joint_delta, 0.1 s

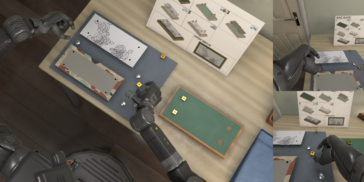R joints 56 25 -71 104 16 -68 105, 525 27 51, 19 54 -82, 96 -29 3, 15, tips 15 26 125, 15 68 126, 6 44 74, -10 40 66, -22 39 59. L joints 31 68 -9 106 76 -65 48, 507 359 211, 16 -55 -82, -96 -27 0, 15, tips 15 -25 124, 15 -68 126, 7 -44 74, -10 -40 66, -21 -39 60. Torso joints 269. Base. Camera 165 -166 1498, 22 14 -97, 57 -82 1

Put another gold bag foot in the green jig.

R496498499494495505501499t500500500i500500499m500500500l501500499 L500500500500500500500501t500501501i500500500m500500500r500500500l500500500 B500500500
